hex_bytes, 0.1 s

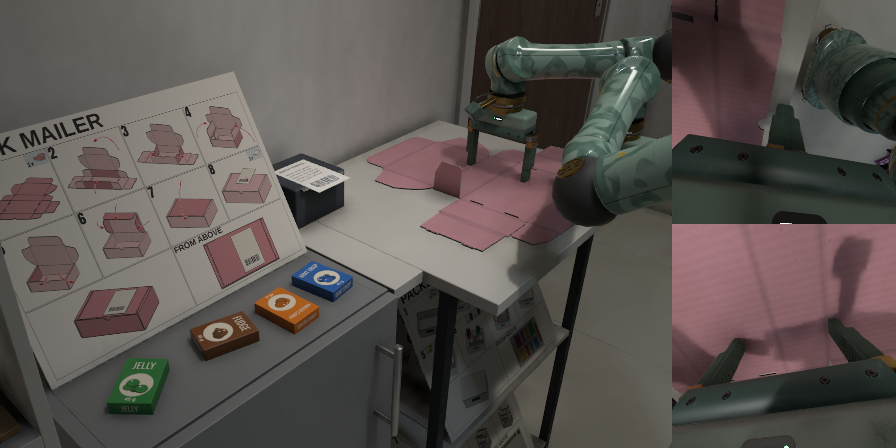R 318 527 1177, 0 100 0, -74 0 68, 109. L 476 522 1018, 3 100 -3, 74 -4 -68, 0. Base. Camera 542, 0 49 87, 100 1 0

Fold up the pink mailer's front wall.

8008008008008008000128037D081C80A7FF805FFF800800800
